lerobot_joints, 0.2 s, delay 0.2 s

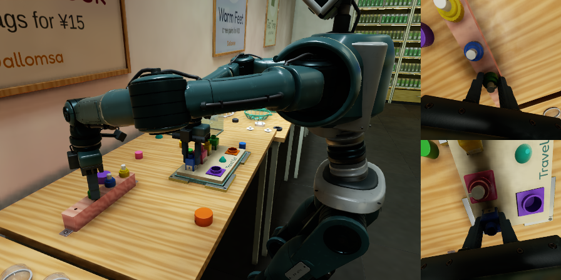R joints 86 -10 -100 75 -91 79 -11, 392 140 906, 0 0 -100, -99 -11 0, 30. L joints 89 60 -103 77 -88 77 76, 507 422 907, 0 2 -100, -85 53 1, 28. Torso joints 416. Base. Camera -37 808 1283, 44 -82 -36, -88 -48 1
{"right_j1.pos": 86.5, "right_j2.pos": -10.4, "right_j3.pos": -100.5, "right_j4.pos": 74.9, "right_j5.pos": -90.5, "right_j6.pos": 79.4, "right_j7.pos": -10.8, "right_grip.pos": 27, "left_j1.pos": 89.1, "left_j2.pos": 59.6, "left_j3.pos": -102.9, "left_j4.pos": 77.2, "left_j5.pos": -88.4, "left_j6.pos": 77.2, "left_j7.pos": 75.9, "left_grip.pos": 25, "t1.pos": 415.7, "forward.pos": 0.0, "left.pos": 0.0, "turn_left.pos": 0.0}

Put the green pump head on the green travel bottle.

{"right_j1.pos": 86.6, "right_j2.pos": -10.3, "right_j3.pos": -100.4, "right_j4.pos": 75.0, "right_j5.pos": -90.4, "right_j6.pos": 79.5, "right_j7.pos": -10.8, "right_grip.pos": 41, "left_j1.pos": 91.0, "left_j2.pos": 60.2, "left_j3.pos": -102.2, "left_j4.pos": 78.2, "left_j5.pos": -88.2, "left_j6.pos": 79.7, "left_j7.pos": 76.4, "left_grip.pos": 20, "t1.pos": 415.8, "forward.pos": 0.0, "left.pos": 0.0, "turn_left.pos": 0.0}
